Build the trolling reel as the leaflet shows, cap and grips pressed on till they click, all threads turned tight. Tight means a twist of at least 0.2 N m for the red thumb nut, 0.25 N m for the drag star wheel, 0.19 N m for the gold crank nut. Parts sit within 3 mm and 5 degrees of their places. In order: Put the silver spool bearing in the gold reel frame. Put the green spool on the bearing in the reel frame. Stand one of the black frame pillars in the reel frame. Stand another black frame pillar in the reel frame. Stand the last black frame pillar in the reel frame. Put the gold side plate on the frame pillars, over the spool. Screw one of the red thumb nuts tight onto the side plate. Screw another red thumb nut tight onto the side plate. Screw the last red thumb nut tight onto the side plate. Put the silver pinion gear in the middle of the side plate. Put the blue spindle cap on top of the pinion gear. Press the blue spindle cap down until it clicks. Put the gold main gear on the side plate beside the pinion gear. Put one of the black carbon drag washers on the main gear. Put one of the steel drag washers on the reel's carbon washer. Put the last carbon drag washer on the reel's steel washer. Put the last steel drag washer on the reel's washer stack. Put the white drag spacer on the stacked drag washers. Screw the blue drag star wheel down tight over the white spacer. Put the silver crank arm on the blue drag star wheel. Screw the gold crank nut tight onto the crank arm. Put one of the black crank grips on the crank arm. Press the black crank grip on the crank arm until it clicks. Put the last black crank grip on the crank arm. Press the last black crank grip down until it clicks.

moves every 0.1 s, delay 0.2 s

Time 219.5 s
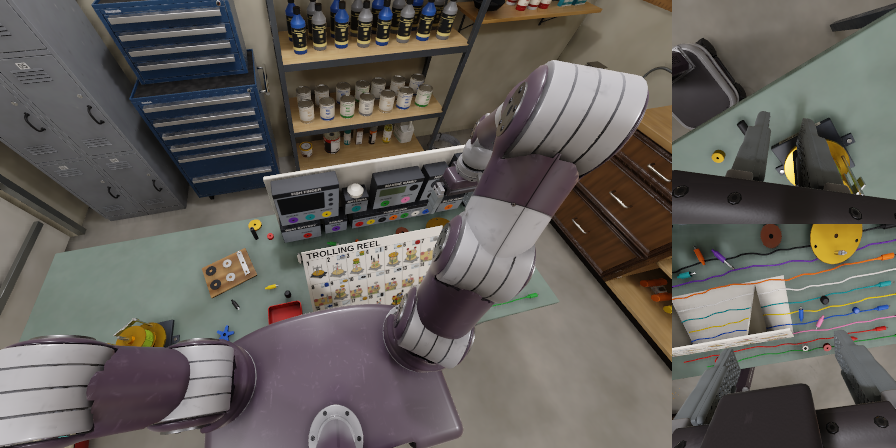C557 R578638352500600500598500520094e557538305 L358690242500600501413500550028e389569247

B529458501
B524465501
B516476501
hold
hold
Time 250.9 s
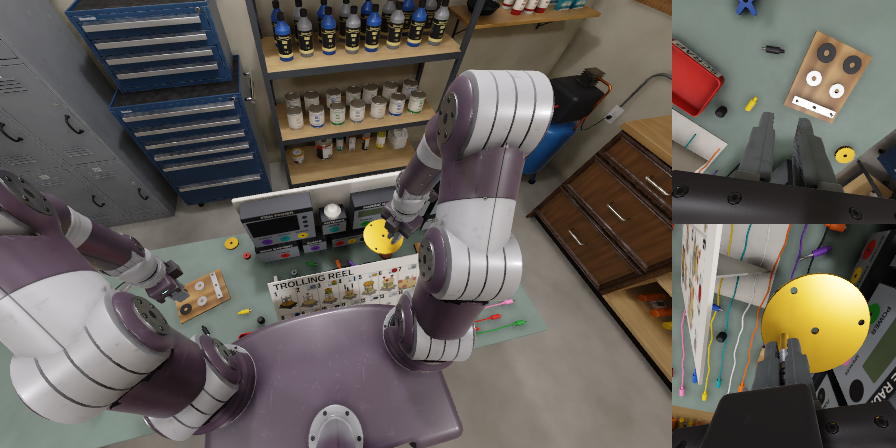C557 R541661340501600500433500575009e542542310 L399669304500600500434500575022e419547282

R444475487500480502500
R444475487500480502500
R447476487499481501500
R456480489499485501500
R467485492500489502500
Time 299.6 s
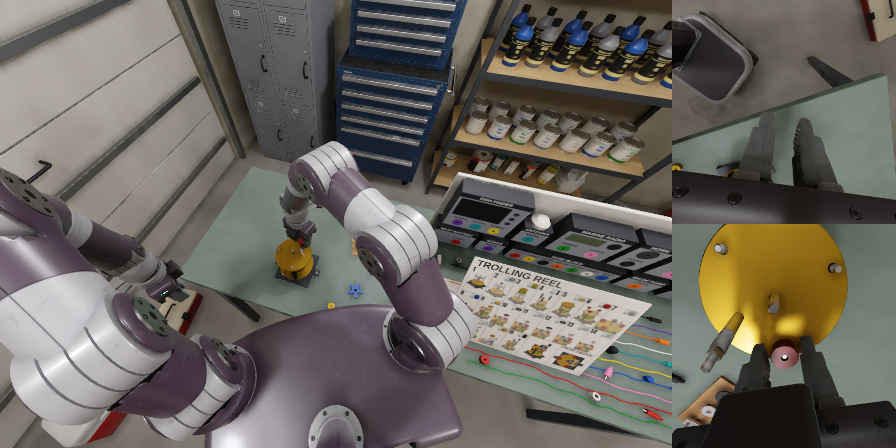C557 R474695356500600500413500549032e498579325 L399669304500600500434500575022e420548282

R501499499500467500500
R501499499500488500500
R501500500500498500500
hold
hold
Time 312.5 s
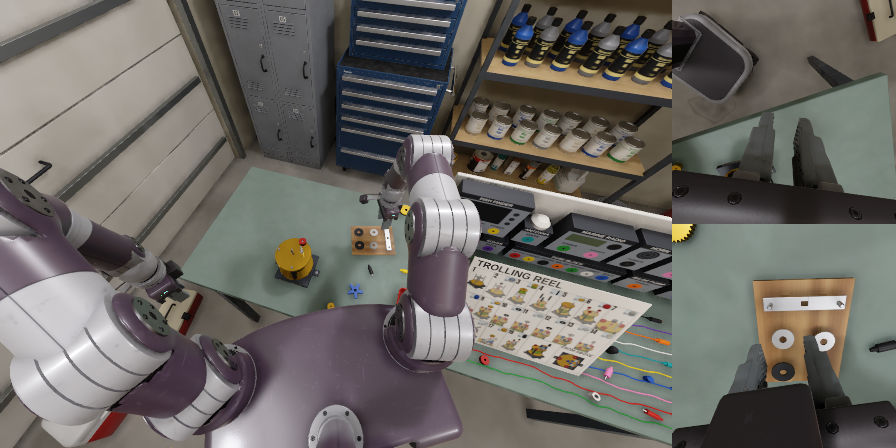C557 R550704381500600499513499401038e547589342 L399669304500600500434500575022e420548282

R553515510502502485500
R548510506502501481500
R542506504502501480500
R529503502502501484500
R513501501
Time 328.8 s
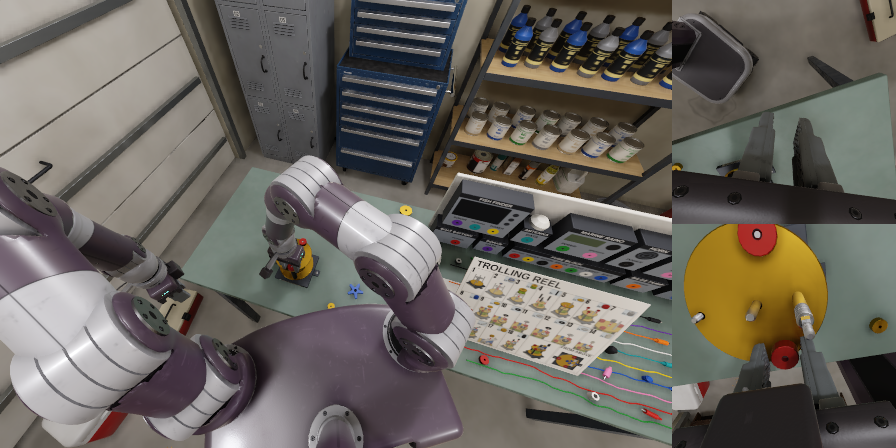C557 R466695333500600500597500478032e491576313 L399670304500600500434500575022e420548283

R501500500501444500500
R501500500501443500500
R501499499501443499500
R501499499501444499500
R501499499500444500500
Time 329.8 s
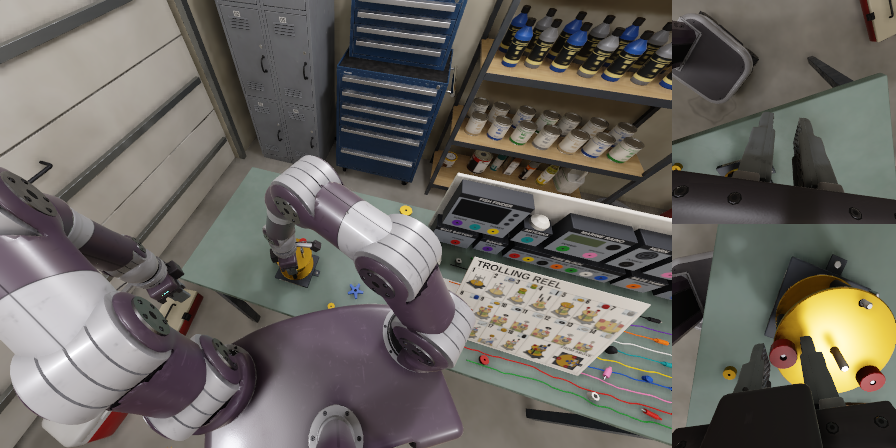C557 R466695333500600500469500595032e491575313 L399670304500600500434500575022e420548283

R501499500501443500500
R501499499501443500500
R501499499500444500500
R501500499500448500500
R501500499500467500500
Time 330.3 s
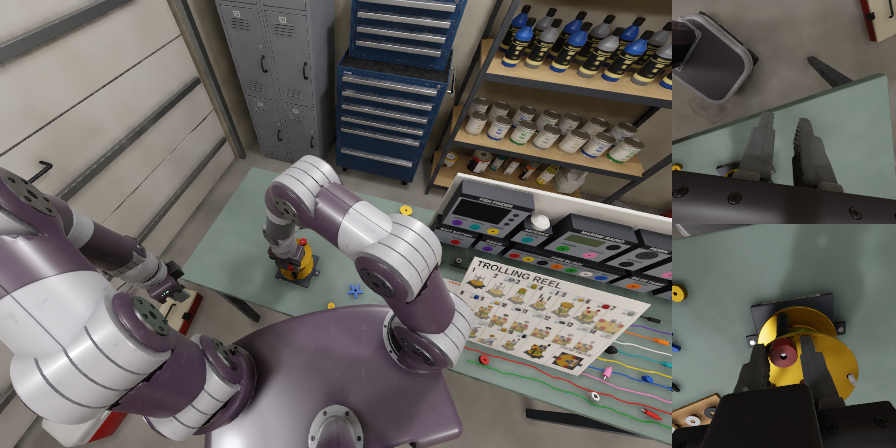C557 R466695333500600500402500519032e491575313 L399670304500600500434500575022e420548283

R501499499500488500500
hold
hold
R502499500501500501483
hold
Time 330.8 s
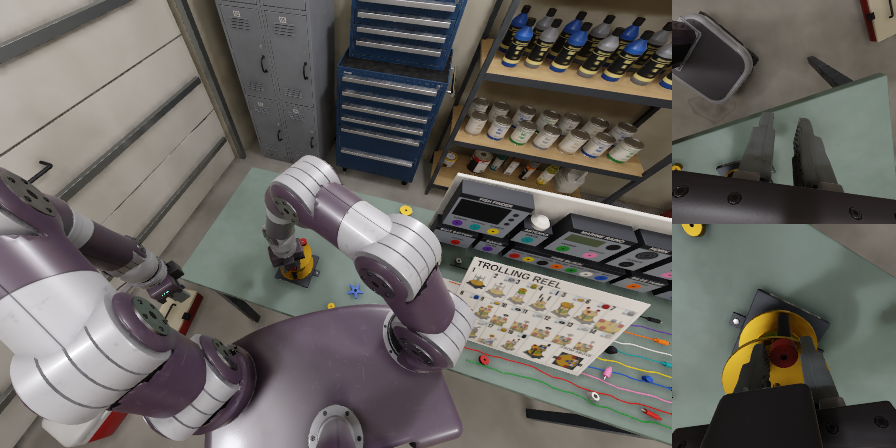C557 R466695333500600500405500469032e491576313 L399670304500600500434500575022e420548283

R501499499500500500500
hold
R501499499500504500500
R502499499500524500500
R502499499500545500500
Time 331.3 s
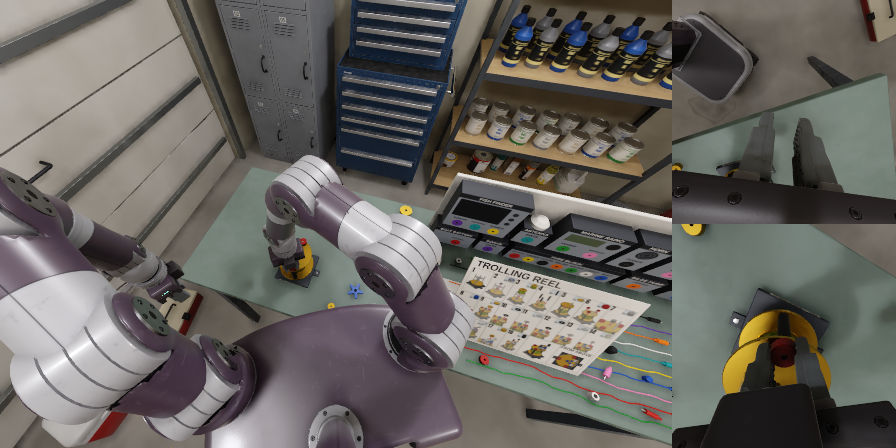C557 R466695333500600500405500469023e491575313 L399670304500600500434500575022e420548283

R502500499500554500500
R501500499500556501500
R501500499499557501500
R501500500499557501500
R501500500500556501500
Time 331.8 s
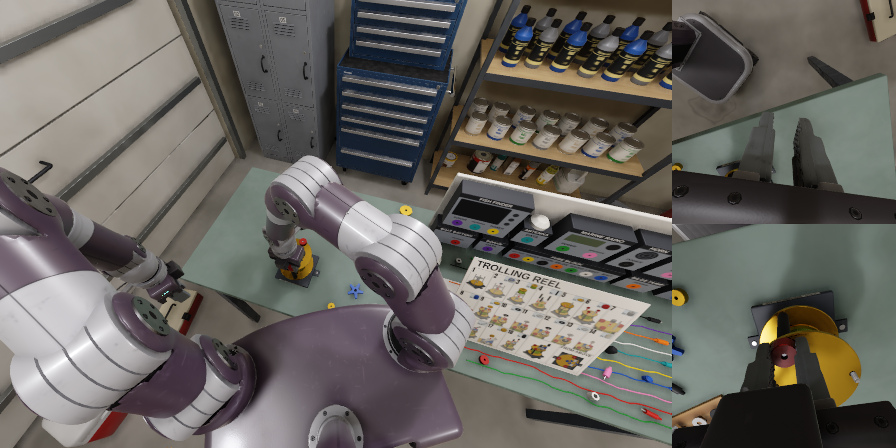C557 R466695333500600501410500543023e491575313 L399670304500600500434500575022e420548283

R501500500500556501500
R501500500500557501500
R500500500500557501500
R500500500500557501500
R500500501500557501500
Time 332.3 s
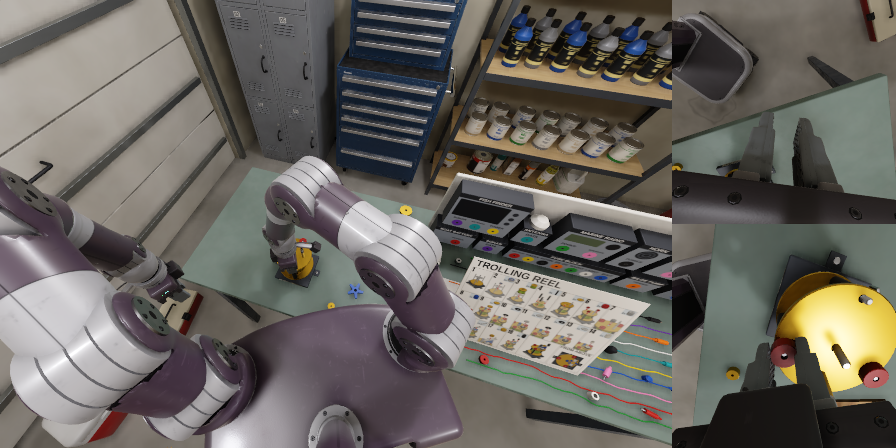C557 R467695333501600500493500600023e491576313 L399670304500600500434500575022e420548283

R500500501500556501500
R500500501500556501500
R501500501500557501500
R501500501500557501500
R501500502500557501500
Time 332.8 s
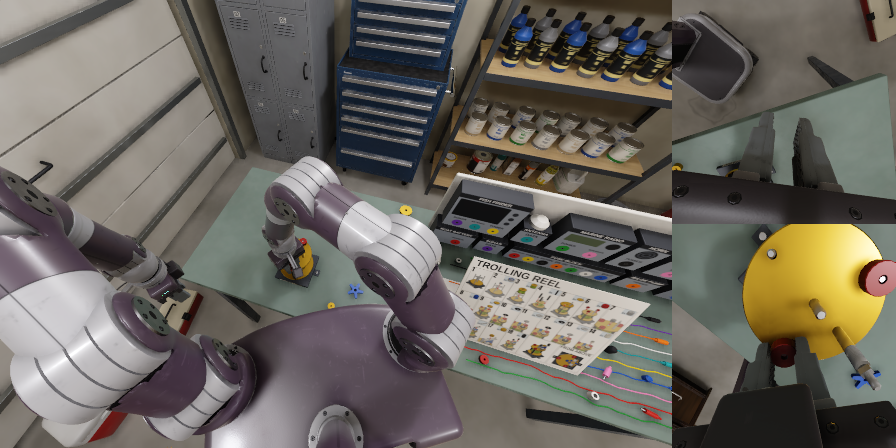C557 R466695333501600499584499555023e491576313 L399670304500600500434500575022e420548283

R501500502500557501500
R501500502501557501500
R502500502501556501500
R502500502500556501500
R502500501500557501500
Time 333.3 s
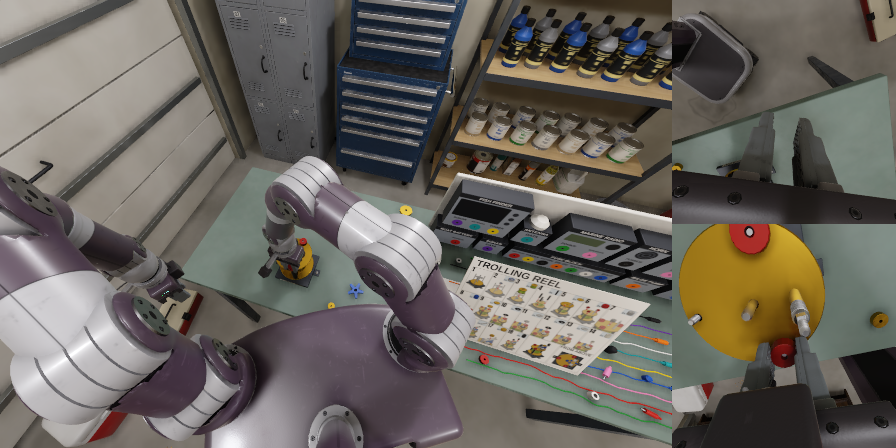C557 R466695333501600499589499454023e491576313 L399670304500600500434500575022e420548283

R502500501501557500500
R502500501500557500500
R502500501500557500500
R503500501500553500500
R503500500500533500500
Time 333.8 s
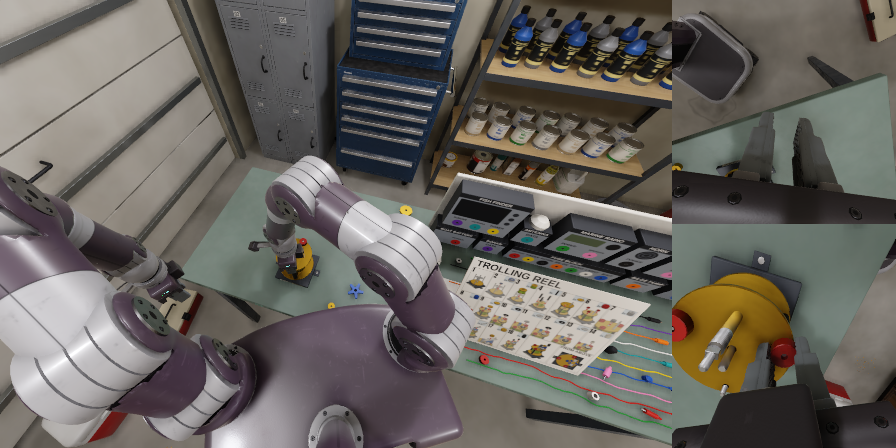C557 R466695333500600499504499400023e491576313 L399670304500600500434500575022e420548283

R502500500500512500500
hold
hold
R502500500501476500510
R503500500501452500509
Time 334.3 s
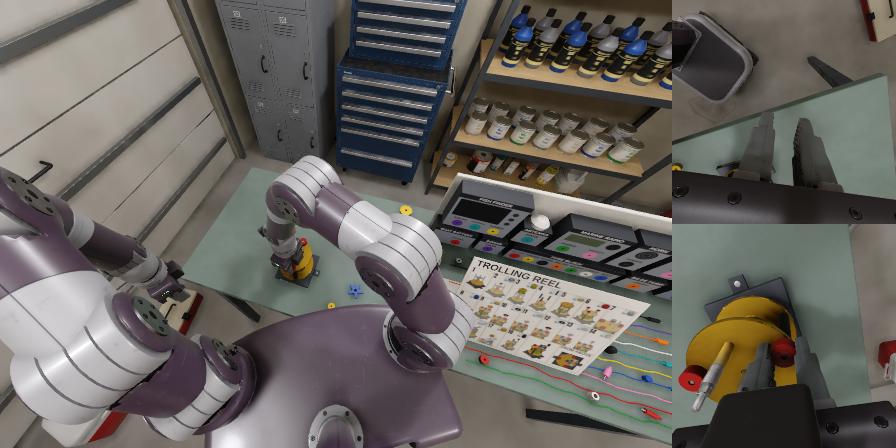C557 R466695333499600499454499411023e491576313 L399670304500600500434500575022e420548283

R503500500500443500500
R501499499500443500500
R500499499501443500500
R501499499501443500500
R501499499501444500500
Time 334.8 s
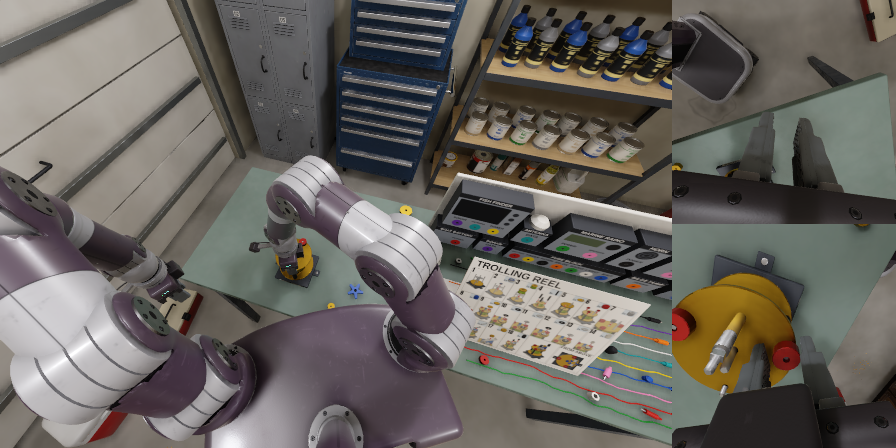C557 R466696333500600499528499404032e491576313 L399670304500600500434500575022e420548283

R501499500500444500500
R501499500500443499500
R501499500501444499500
R501499499501444500500
R502499499500443500500
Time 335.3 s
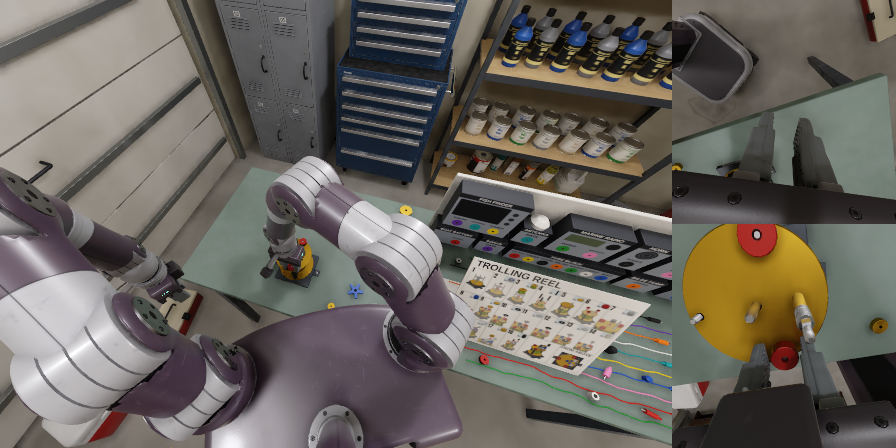C557 R466695333500600499598499478032e491576313 L399670304500600500434500575022e420548283

R502499499500443500500
R501499499500444500500
R501499499501444500500
R501499500501444500500
R501500500501443499500
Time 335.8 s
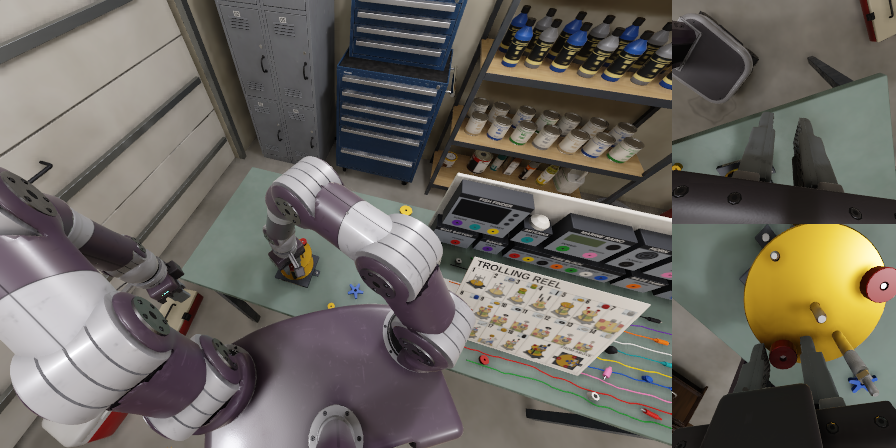C557 R466695333500600500567500574032e491576313 L399670304500600500434500575022e420548283

R501500499501443499500
R501499499500443500500
R501499499500444500500
R502499499501444500500
R501499499501443500500
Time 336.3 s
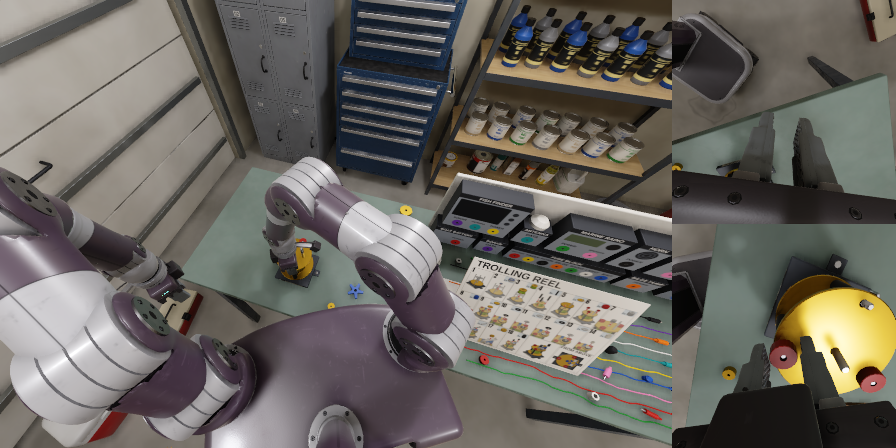C557 R466695333500600500468500595032e491576313 L399670304500600500434500575022e420548283

R501499499500443500500
R501499499500444499500
R501499500501444500500
R501499500501447500500
R502499499500467500500
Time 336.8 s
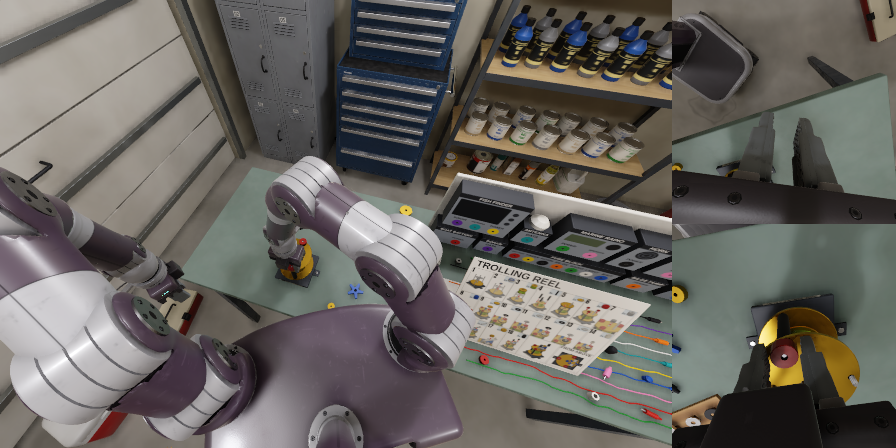C557 R466695333500600500402500520032e491576313 L399670304500600500434500575022e420548283

R501499499500488500500
hold
hold
R502500499500501500483
hold
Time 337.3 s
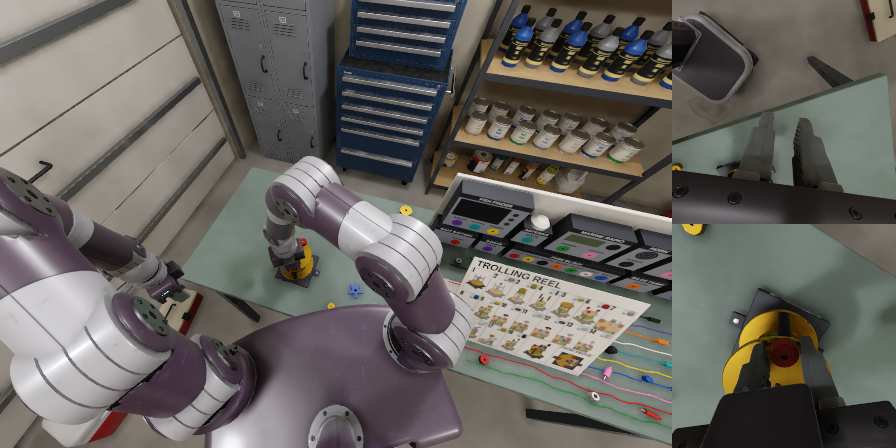C557 R466695333500600500405500469032e491576313 L399670304500600500434500575022e420548283

R501499499
R502499499
R502499499500504500500
R502499499500523500500
R502499499500544500500
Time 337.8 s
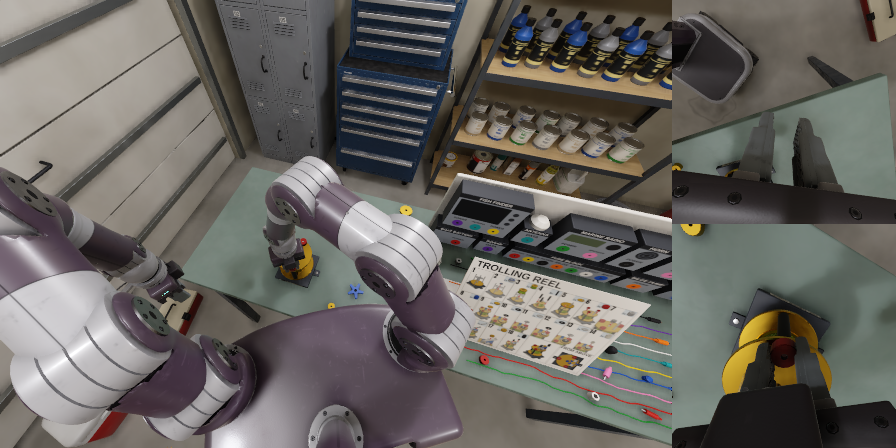C557 R466695333500600500405500470023e491576313 L399670304500600500434500575022e420548283

R502499499500554501500
R501499499500556501500
R501499499500557501500
R501499499500557501500
R501499499500557501500
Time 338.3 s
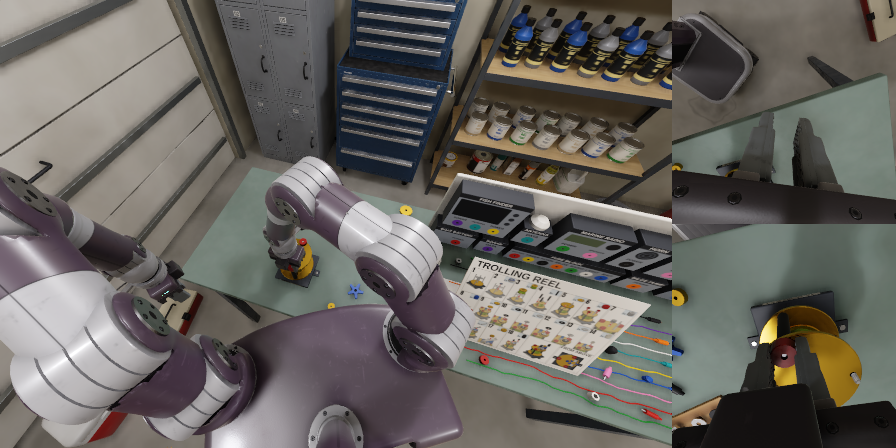C557 R467695333500600501410500543023e491576312 L399670304500600500434500575022e420548283

R500499499500557501500
R500499500500557501500
R500499500500557501500
R500499500500557501500e498499503 Le500500499
R500499501500556502500
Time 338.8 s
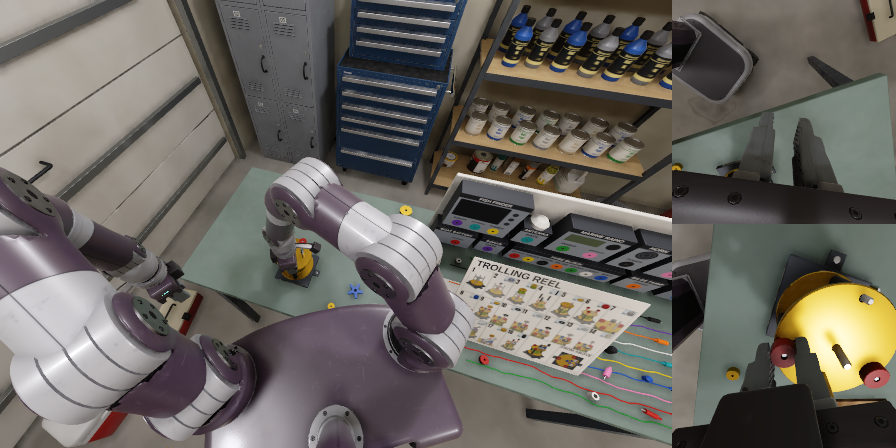C557 R467696333501600500494500600023e491576312 L399670304500600500434500575022e420548283

R500499501500556502500
R500499501500557501500
R500499501500557501500
R501499502500557501500
R501499502500557501500
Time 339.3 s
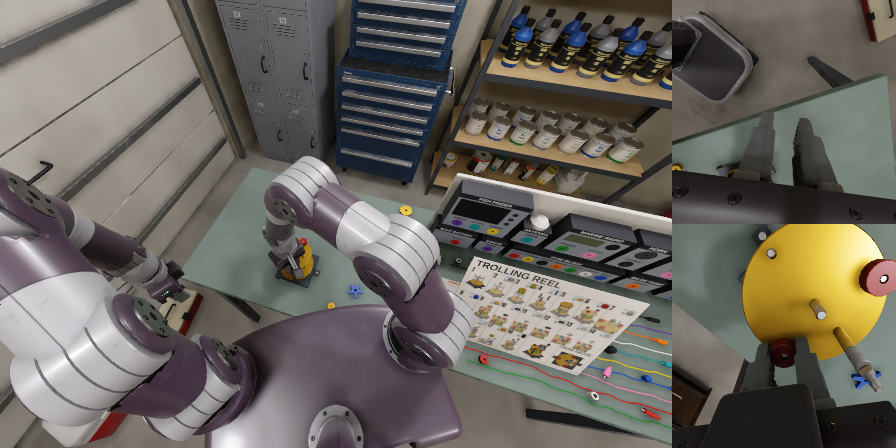C557 R467696333501600500584499555023e491576313 L399670304500600500434500575022e420549283

R501499502500557501500
R501499502501557501500
R502499502501556501500
R502499502501556501500
R502499502500557501500
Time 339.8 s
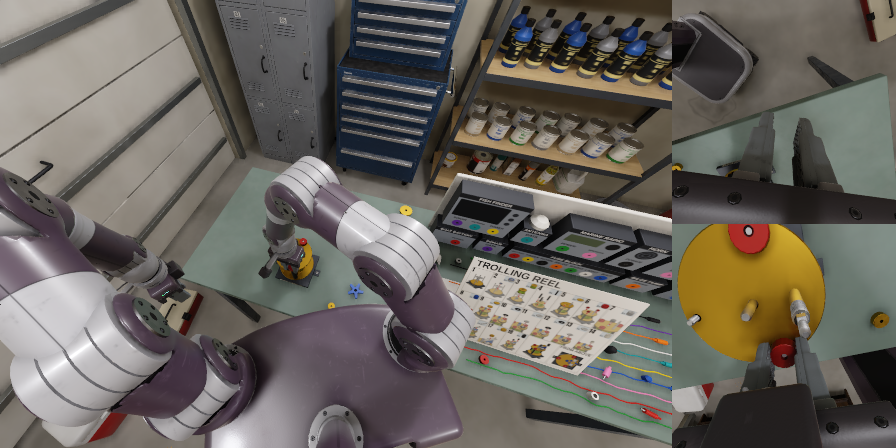C557 R466696333501600499589499454023e491576314 L399670304500600500434500575022e420548283

R502499501500557501500
R503500501500557500500
R503500501500557500500
R503500501500553500500
R503500500500533500500
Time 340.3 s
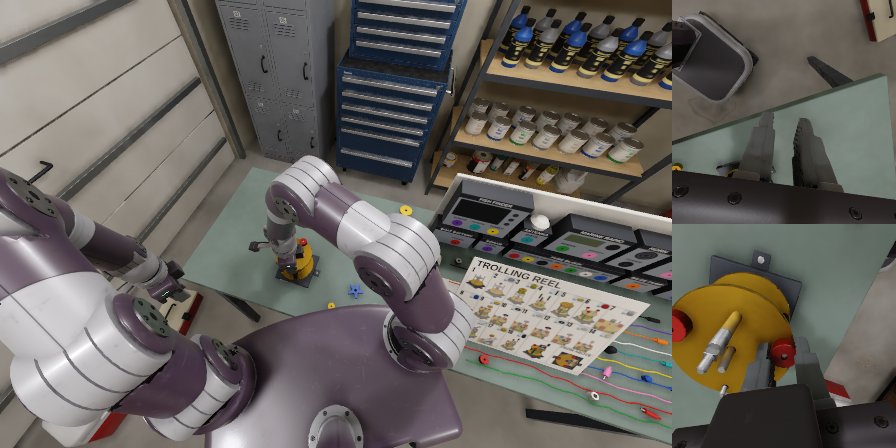C557 R466696333499600499504499400023e491576314 L399670304500600500434500575022e420548283

R503499500500512500500
hold
hold
R503499500500476500510
R503499500500453500509
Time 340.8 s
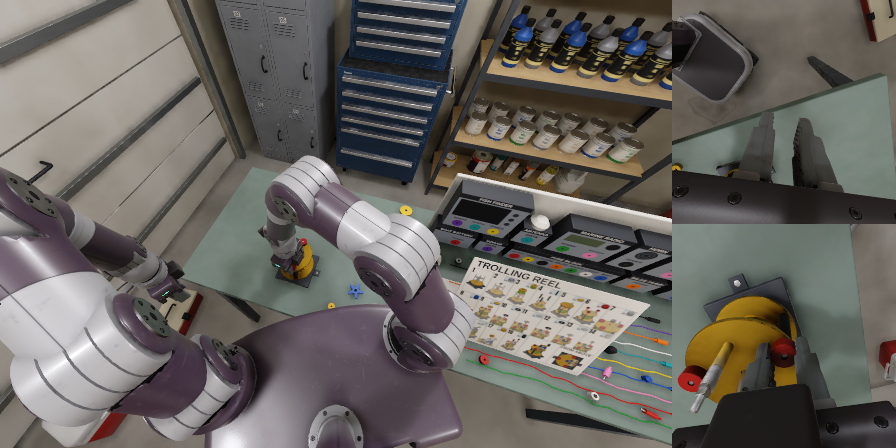C557 R466696333499600500454500411023e491576313 L400670304500600500434500575022e420548283

R503499500500443499500
R501500499501443499500
R501500499501443500500
R501499499500443500500
R501499499500444500500
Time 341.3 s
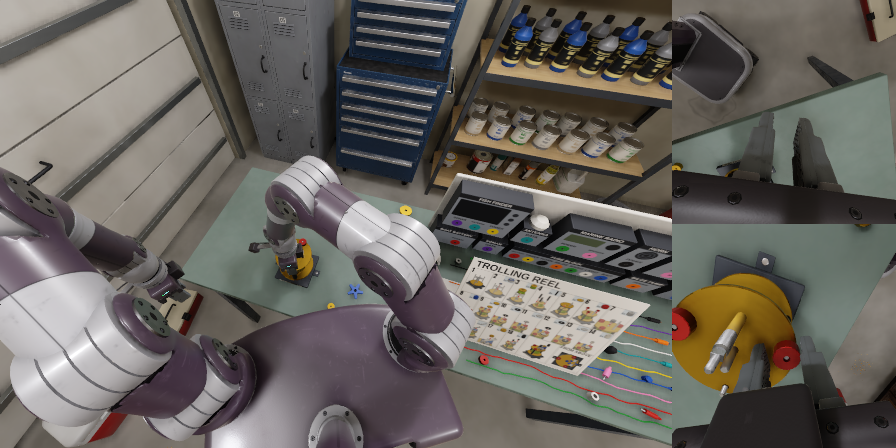C557 R466696333500600500528500404032e490576313 L399670304500600500434500575022e420548283

R501499499500444500500
R502499499500443499500
R502499499501443499500
R501500499501444500500
R501500499500444500500
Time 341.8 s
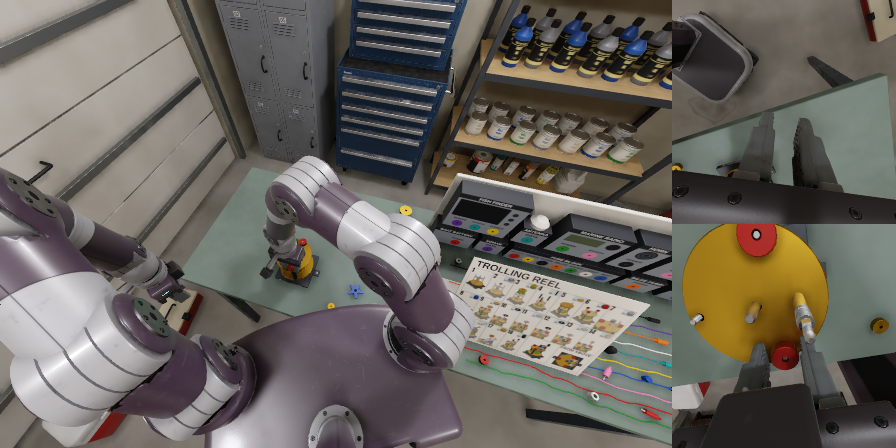C557 R466696333500600499597499478032e491576313 L399670304500600500434500575022e420548283

R502499499500443500500
R501499500500443500500
R501499500501444499500
R501499499501444499500
R501499499500443500500
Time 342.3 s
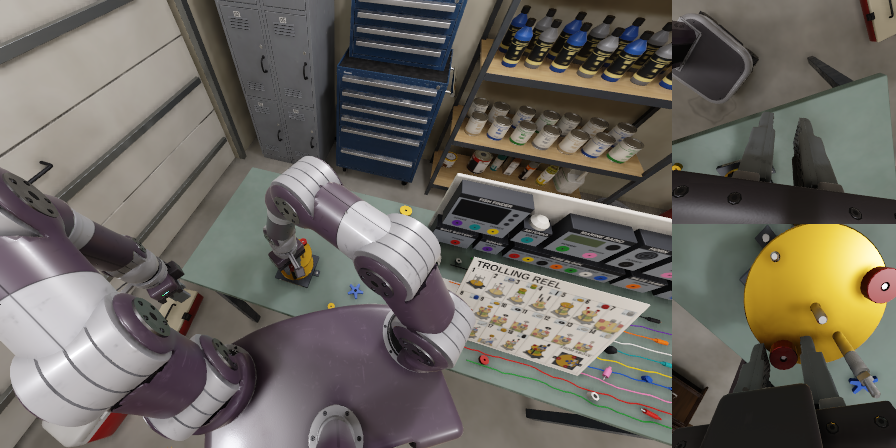C557 R466696333500600500567500574032e491576313 L399670304500600500434500575022e420548283

R501499499500443500500
R502499499501444500500
R501499499501443500500
R501500499501443500500
R501500500500444500500
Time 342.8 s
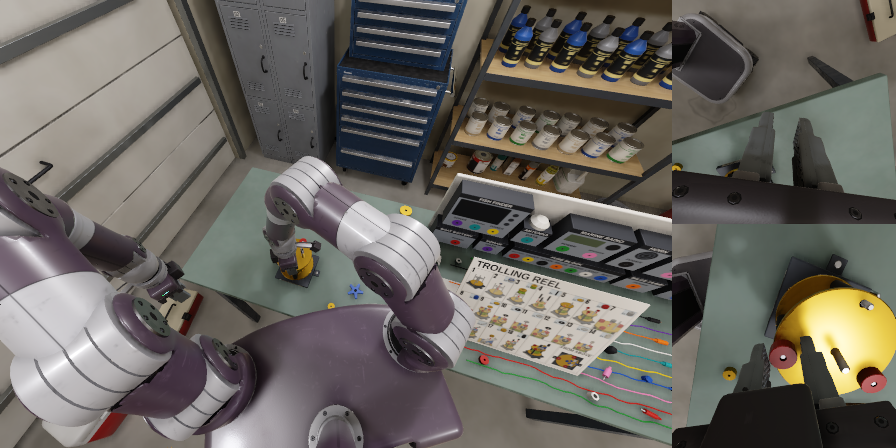C557 R466696333500600500469500595032e491576313 L399670304500600500434500575022e420548283

R501499500500444499500
R501499499501443500500
R501499499501443500500
R502499499501447500500
R501499499500467500500
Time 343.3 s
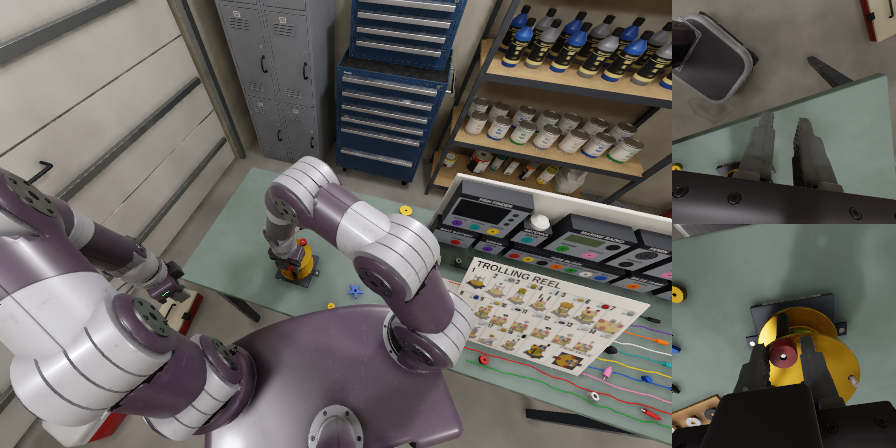C557 R466696333500600500402500520032e491576313 L399670304500600500434500575022e420548283

R501499499500488500500
hold
hold
R501499500500501500483
hold
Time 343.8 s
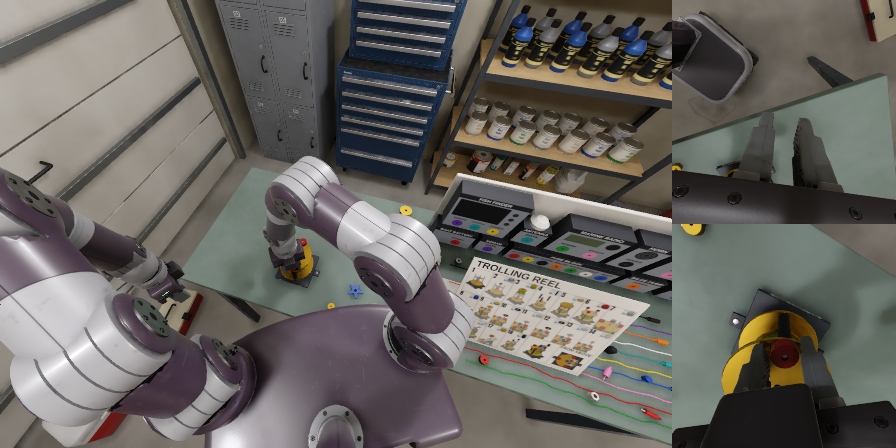C557 R466696333500600500405500469032e491576313 L399670304500600500434500575022e420548283

hold
hold
R502499499500513500500
R502499499500535501500
R502499499500551501500
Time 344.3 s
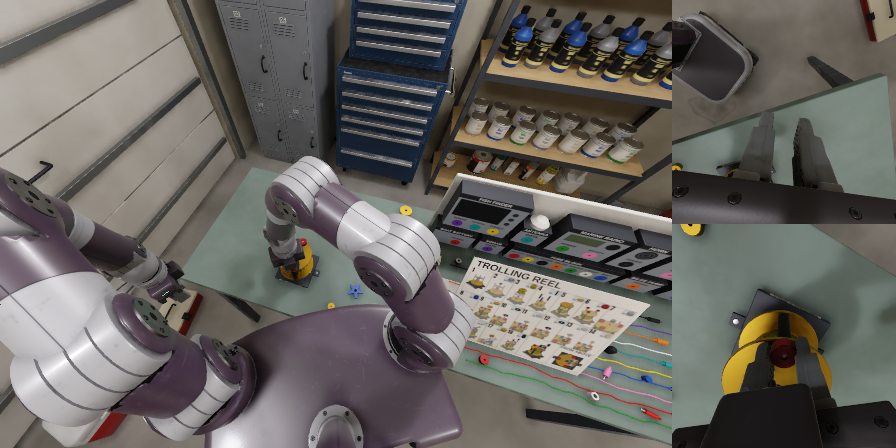C557 R466696333500600500404500472024e491576313 L399670304500600500434500575022e420548283

R501500500500556500500
R501500499500556500500
R501500500500556501500
R501500500500557501500
R501500500500557501500
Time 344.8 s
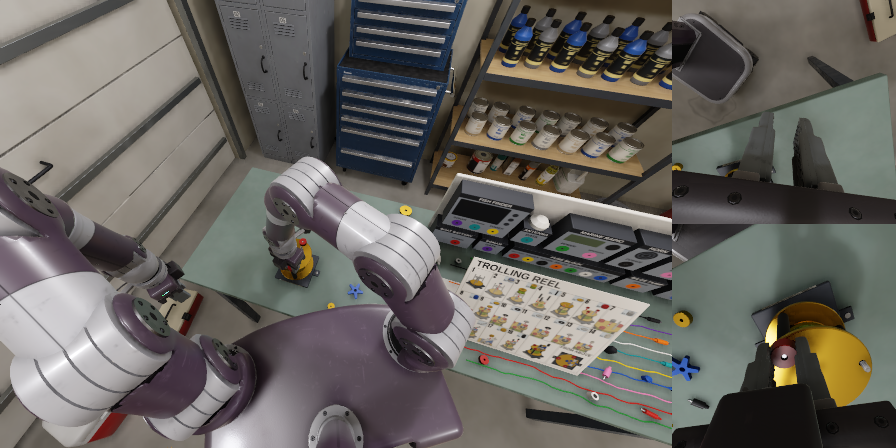C557 R466696333501600501421500561024e490576313 L399670304500600500434500575022e420548283

R501500500500557501500
R500500500500557501500
R500500500500557501500
R500500501500556501500
R500500501500556501500
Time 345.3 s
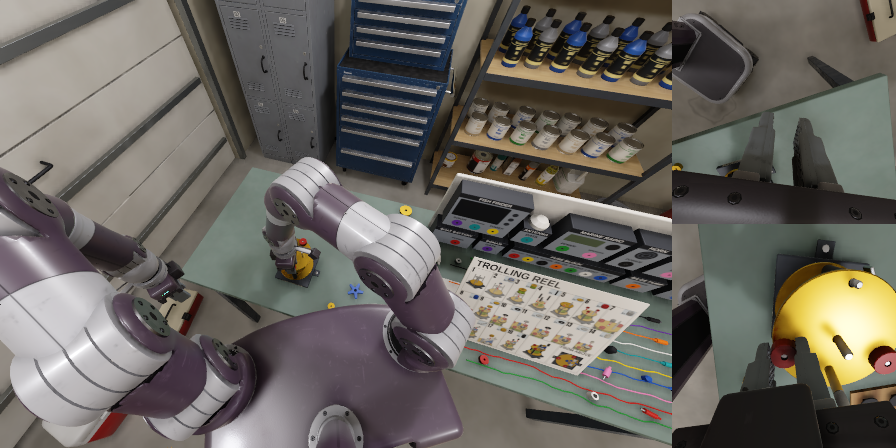C557 R467696333501600500515499599023e491576313 L399670304500600500434500575022e420549283

R500500501500557502500
R501500501500557502500
R501500501500557501500
R501500501500557501500
R501500502500556501500
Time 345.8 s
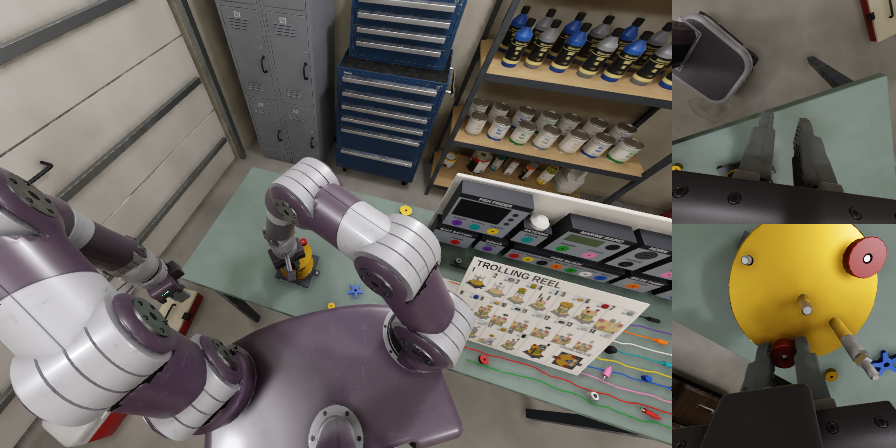C557 R467696333501600499597499525023e491577313 L399670304500600500434500575022e420549283

R501500502500556501500
R501500502500557501500
R502500502500557501500
R502500501500557501500
R502500501500557500500
